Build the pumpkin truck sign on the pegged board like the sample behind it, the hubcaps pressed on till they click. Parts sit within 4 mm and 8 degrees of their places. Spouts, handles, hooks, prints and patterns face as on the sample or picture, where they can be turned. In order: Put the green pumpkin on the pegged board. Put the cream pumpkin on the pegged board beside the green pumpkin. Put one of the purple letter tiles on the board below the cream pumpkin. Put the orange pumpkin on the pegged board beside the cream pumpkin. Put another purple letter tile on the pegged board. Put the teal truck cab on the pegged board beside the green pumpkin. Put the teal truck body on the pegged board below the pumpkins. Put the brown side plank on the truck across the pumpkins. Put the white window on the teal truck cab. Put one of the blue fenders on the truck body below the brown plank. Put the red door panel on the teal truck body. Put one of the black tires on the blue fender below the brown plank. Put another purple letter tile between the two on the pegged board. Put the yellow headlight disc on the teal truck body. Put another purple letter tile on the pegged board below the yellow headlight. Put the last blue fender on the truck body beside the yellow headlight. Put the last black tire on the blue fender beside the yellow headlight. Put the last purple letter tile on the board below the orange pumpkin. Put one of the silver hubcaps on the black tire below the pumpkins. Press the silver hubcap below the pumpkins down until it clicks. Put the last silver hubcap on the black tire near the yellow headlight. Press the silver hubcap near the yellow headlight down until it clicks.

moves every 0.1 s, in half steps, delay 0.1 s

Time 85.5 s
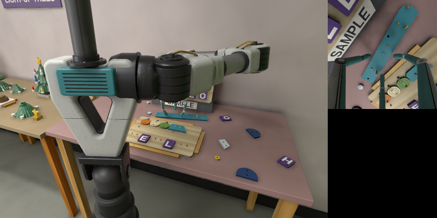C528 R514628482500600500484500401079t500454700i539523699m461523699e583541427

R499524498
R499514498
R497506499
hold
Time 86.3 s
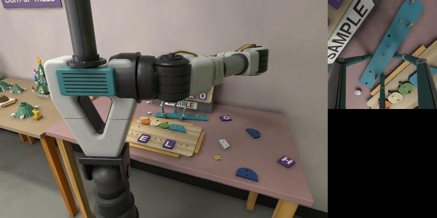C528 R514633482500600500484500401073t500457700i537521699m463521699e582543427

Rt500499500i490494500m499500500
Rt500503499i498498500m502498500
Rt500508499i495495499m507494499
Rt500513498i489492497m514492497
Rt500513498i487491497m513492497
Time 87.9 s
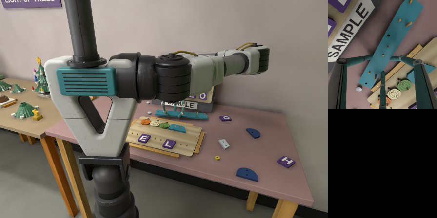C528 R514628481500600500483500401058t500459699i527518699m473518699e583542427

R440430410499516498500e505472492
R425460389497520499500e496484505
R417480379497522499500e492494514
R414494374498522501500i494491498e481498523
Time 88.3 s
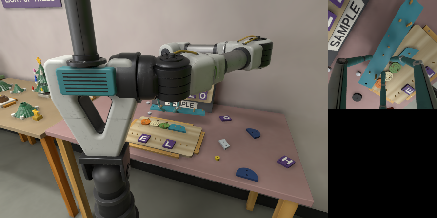C528 R506616469500600500476500403057t500459699i526519699m474519698e583536426

R417504375500520500500e477500531
R428526389500514500500
R440548410
R460556442
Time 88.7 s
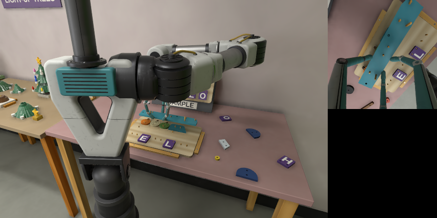C528 R493616450500600501465501406057t500459699i526519699m474519698e579536432

R479550469m506491498
R491536485
R496522493
R498510497
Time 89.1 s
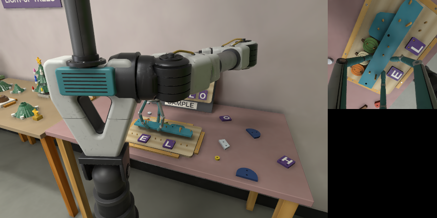C528 R488625443500600500464500407057t500459699i526519699m474519698e576540436

hold
R499500498
Ri495490498m505491498
hold
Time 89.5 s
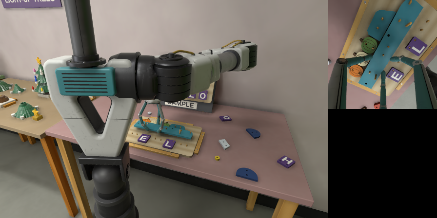C528 R488627443500600500464500407057t500459699i526518699m474519698e576541436

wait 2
R497500499499502498500
R497502499
R497504499m504490499
R499506498502502499500
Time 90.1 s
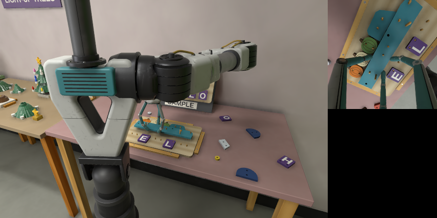C528 R488627443500600499463499407057t500459699i526518699m474518698e575541436

R499506498
R499508498
R499508498
R497508499
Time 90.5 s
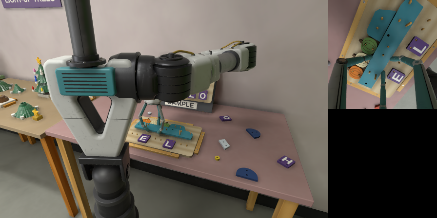C528 R489628443500600500463500407057t500459699i526518699m474518699e575542436

R497508499
R497506499
hold
hold
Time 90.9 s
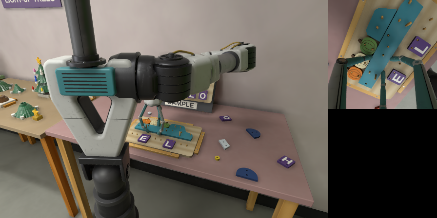C528 R489630443500600500463500407057t500459699i526518699m474518699e575543436

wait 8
Rt500504500i500498500m501496500
Rt500502500i507504501m493504501
Rt500503500m493504501
Ri508503501m492504501
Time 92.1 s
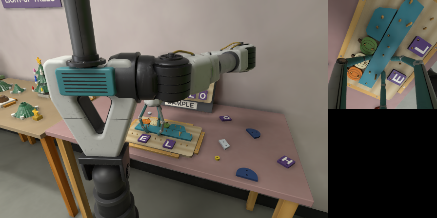C528 R489630443500600500463500407063t500459700i530521699m471521699e575543437

Ri507503500m492503501
Rm492502500
Ri504503499m493501500
Rt500501500i503502499m494501499
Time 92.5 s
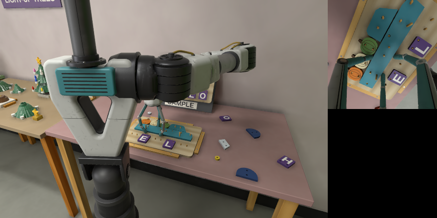C528 R489630443500600500463500407073t500460700i538524700m463524700e575543436

Rm495502499
Rm497503499
Rm501502500
hold
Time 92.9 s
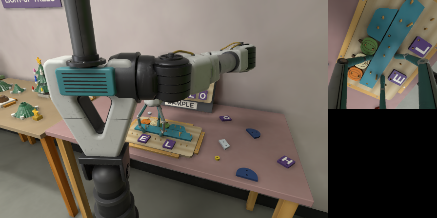C528 R489630443500600500463500407079t500460700i540526699m458527699e575543436

Rm502500500
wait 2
R499488498
R498480497
R498474497
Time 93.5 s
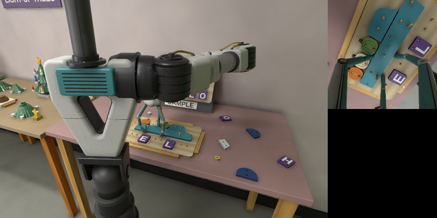C528 R489629443500600500463500407078t500460700i540526699m460527699e575543436

R496476498
R497484499i501499501m499499501
Ri502499501m499498501
Rm499498501
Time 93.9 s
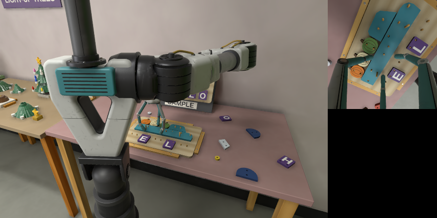C528 R489626443500600500463500407078t500461700i541525699m459526699e575541436

Rm499499500
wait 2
R497480499t500506500i495497500m505497500e506484494
R491460501t500511500i491494500m510494500
R466442506500504500500t500512500i490493500m510494500
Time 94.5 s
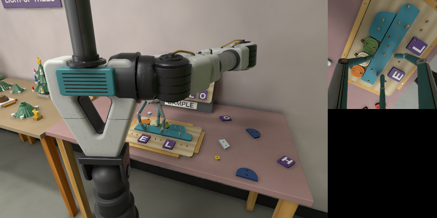C528 R489625443500600500463500407072t500465700i539523700m461523699e575541436

R436434513500508500500t500506500i490494500m510494500
R402448524500512500500t500505500i489494500m510494500
R379466532500514500500i489494500m510494500e392480589
R364484534500514500500t500506499i496498499m504498499e373488591
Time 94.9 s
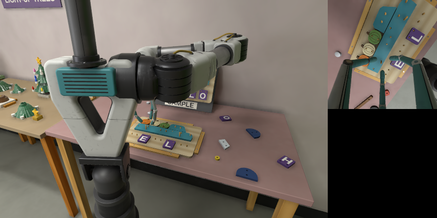C528 R479616446500600500458500409043t500475700i525515700m474515700e568536443

R358492535500516500500t500501500i499499500m501499500e364494585
R356496536500516500500t500499500i499499500m502499500e367498574
R356498536501516502500
R358498535501516502500i498499500
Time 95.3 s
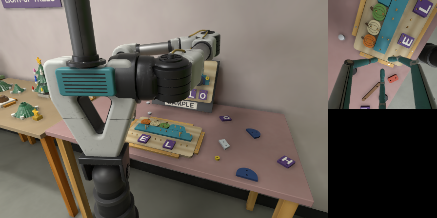C528 R456615452501600499451500413036t500477699i522512699m478513699e546534458

R358500535501516502500
R358500535501514502500
R358500535501514502500
R358504535503514501500
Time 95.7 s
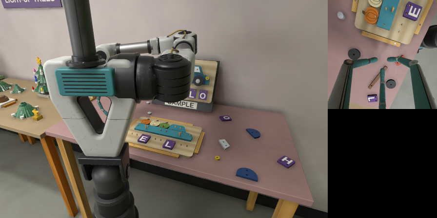C528 R434615458501600499444500417035t500476699i520512699m479512699e524535466

R364512534503516501500
R386534527
R412554521501510502500
R447558513
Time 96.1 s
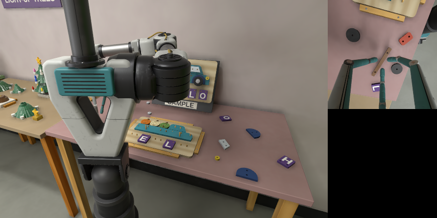C528 R413618463501600500438500422035t500476699i520512699m479512699e502537468

R474550507
R489534502
R496522498
hold
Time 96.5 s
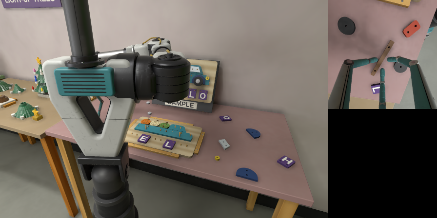C528 R408626465500600499436500423035t500476699i520512699m479512699e496542468

R499504498
hold
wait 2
R498508497
R500518496
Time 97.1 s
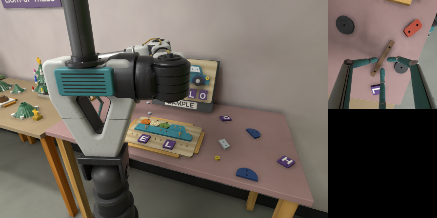C528 R408627465500600500436500423035t500476699i520512699m479512699e496543468

R500528496502498499500
R500528496
R498524497
R499516498500500500500
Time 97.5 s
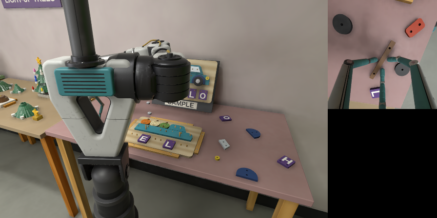C528 R409631465500600500436500423035t500476699i520512699m479512699e496544468

hold
hold
hold
hold
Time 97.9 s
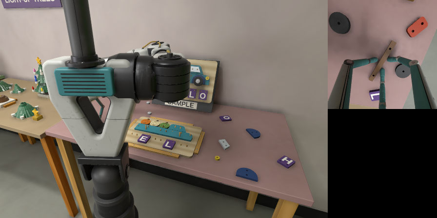C528 R409633465500600500436500423035t500476699i520512699m479512699e496546468

hold
Rt500506500i495497500m504497500
Rt500511500i491494500m509494500
R497500499t500511500i490494500m510494500
Rt500500499i496497500m504498500
Rt500499499i502500499m505497499
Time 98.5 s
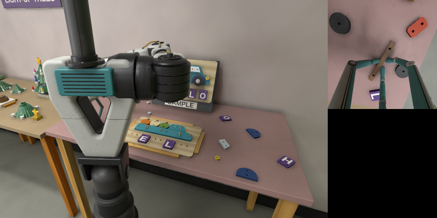C528 R409633465500600500436500423019t500484700i513509700m487509700e496545468

Rt500507498i495496498m504496498
Rt500511498i491494497m508495497
hold
Ri495494498m506494497
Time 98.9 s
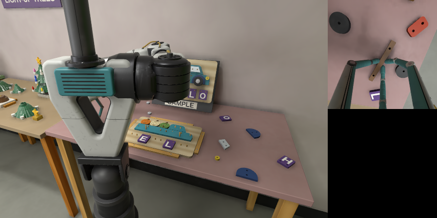C528 R408633465500600500436500423014t500484700i510508699m491508699e496546468

R498500497m502493499
hold
hold
R498482497i498493498
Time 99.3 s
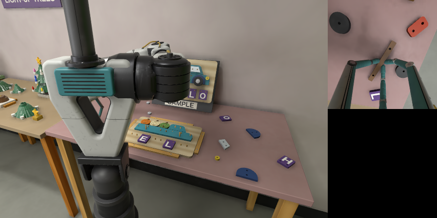C528 R408633465500600500436500423013t500484700i509508699m492508699e496545468

R501462497
R510428497500498500500
R527408495500496500500i495495498m503496498
R562410490500492500500
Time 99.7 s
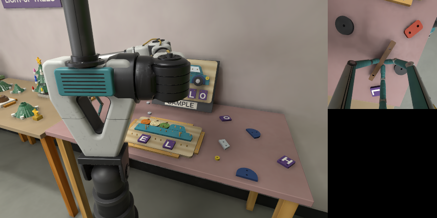C528 R409626464500600500437500422013t500484700i509507698m492507699e497543468

R595428487500486500500
R621456483500484500500
R634476482500482500500e633482484
R640490480499482498500e643490477
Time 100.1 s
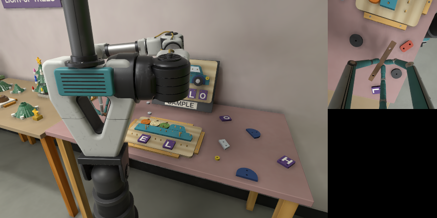C528 R424616463500600501442500418013t500484700i508508698m492508698e510536468

R643496481499482498500e644492467
R642498479499482498500
R642498479499482498500
R642498479499482498500
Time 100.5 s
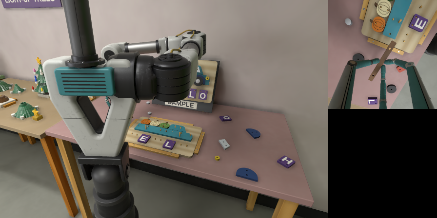C528 R447615460499600501451500413013t500484700i508508698m492508698e533534463

R642500479499482498500
R642502479499484498500
R637508480499484498500
R620522481e610512412
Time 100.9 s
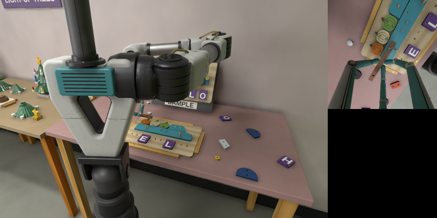C528 R471615458499600501460500409013t500484700i508508698m492508698e556535452

R596538484
R559544490
R532544495
R511532498
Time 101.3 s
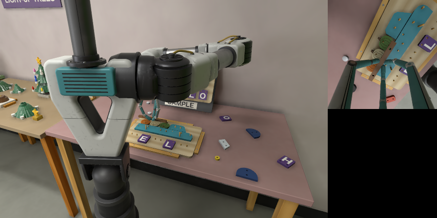C528 R486621455500600500463500407013t500484700i508508698m492508698e572538440

R502520499
hold
hold
hold
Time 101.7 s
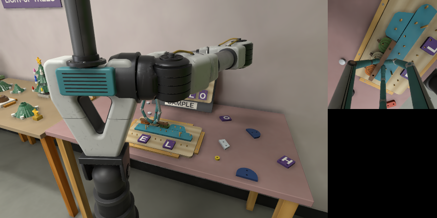C528 R487625456500600500463500407013t500484700i508508698m492508698e573540439

hold
R498498497
R497500495500498500500
R499502494
R497504495
R498506497
R498508497
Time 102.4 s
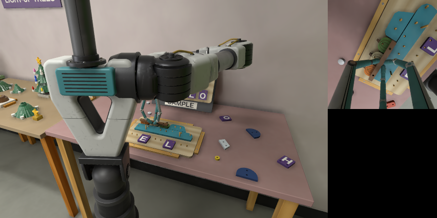C528 R487625455500600500464500407013t500484700i508508698m492508698e573540439

R499510498
R499512498
R497510499
hold
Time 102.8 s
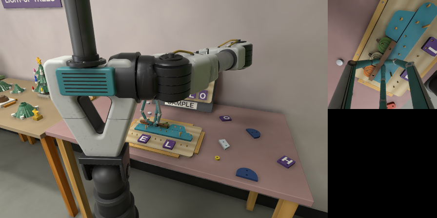C528 R487627455500600500464500407013t500484700i508508698m492508698e573541439

hold
hold
Rt500507498i497494499
R498498497t500503499i499497499m501498499
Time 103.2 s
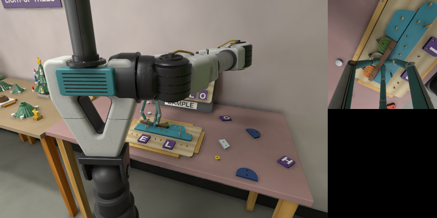C528 R487628455500600500464500407013t500484700i508508698m492508698e572541439

R498496497t500499500i500500499m499500500
Rt500499500i501501500m499500500
R497494499t500499500i502501500m498501500
R497490499t500498500i502501500m498501500
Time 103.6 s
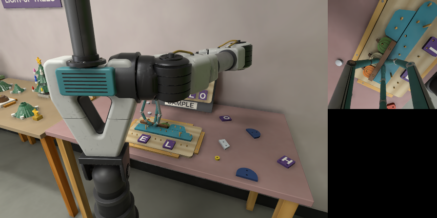C528 R487628455500600500464500407016t500482700i509509698m491509698e572541439

R499476498t500496500i503502500m496502500
R505458497500502500500t500494500i508503501m492503501
R530438489500514500500t500496500i508502501m492502501
R559428478500528500500i506501501m494501501
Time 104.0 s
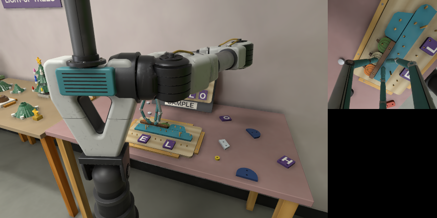C528 R487624455500600500463500407029t500477700i516512699m484511699e573540439

R592442467500540500500i503500500e582474392
R618462456499546498500
R632482452499550498500i501500500m499500500
R639492451499550498500
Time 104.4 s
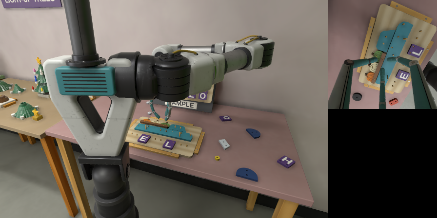C528 R502615450500600500444500417034t500476700i520512699m481512699e584536425

R640496450499550498500
R639498448499550498500
R637498445499550498500
R636498438499550498500
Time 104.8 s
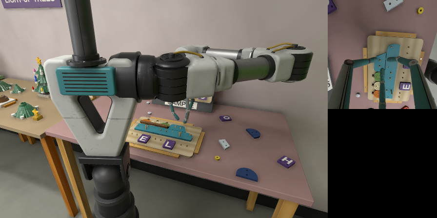C528 R525615442500600500424500435034t500476700i520512699m480512699e597539396

R631496430499550498500e507526297
R626498423501550497500e495530299
R623502418501550497500e477530304
R618508417500550500500e462528317
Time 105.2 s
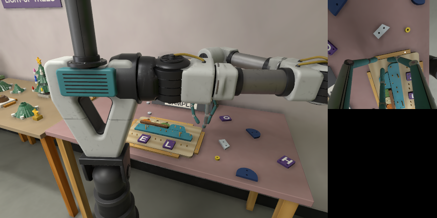C528 R547615432500600500409500459034t500476700i520512699m480512699e600542365

R602530426500542500500e458522346
R580550439499532498500e463512389
R550558463499518498500e475508436
R525552480
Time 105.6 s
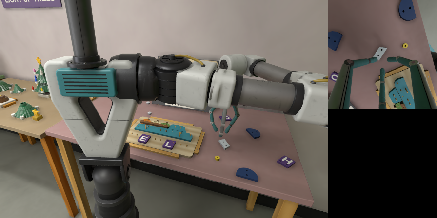C528 R563620421499600500402499480034t500476700i520512699m480512699e594546339

R509536492
R502522496
R499510498
hold
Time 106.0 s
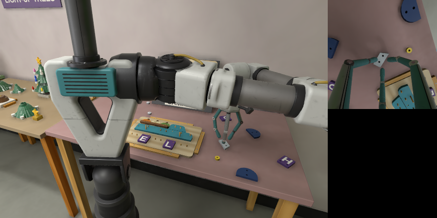C528 R565626419500600500402500483034t500476700i520512699m480512699e593546335

hold
hold
R497500499500502500500t500498499i502501500m498501500
R496504498t500492499i507504500m493504500
R497512499t500493500
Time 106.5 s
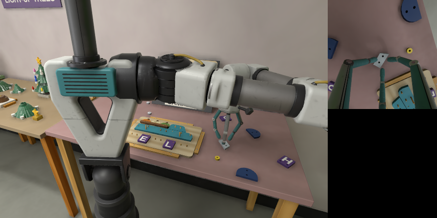C528 R565627419500600500401500483037t500475699i521513699m479513700e593546335

R497518499
R497524499
R499526498
R499522498
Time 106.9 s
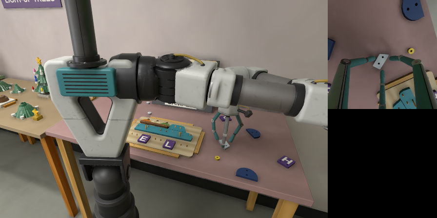C528 R565630419500600500401500483050t500469700i527516699m473516700e593546336

R499514498
hold
hold
hold
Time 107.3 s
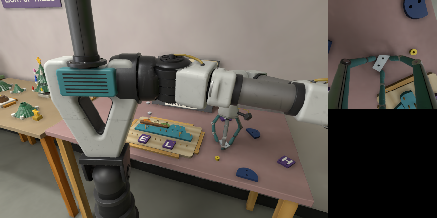C528 R565633419500600500401500483050t500469700i527516699m473516699e593545336

hold
Rt500503500i498498500m502499500
Rt500509500i493496500m507496500
Rt500512500i490494500m510494500
Rt500502500i498499500m502499500
R496500498t500505498i495496498m504496498
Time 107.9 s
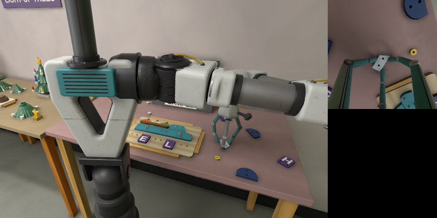C528 R565633419500600500401500483037t500475700i521513700m479513700e593545336

Ri496496498
Rt500508498i494494498m505495498
Rt500507499i496495499
hold
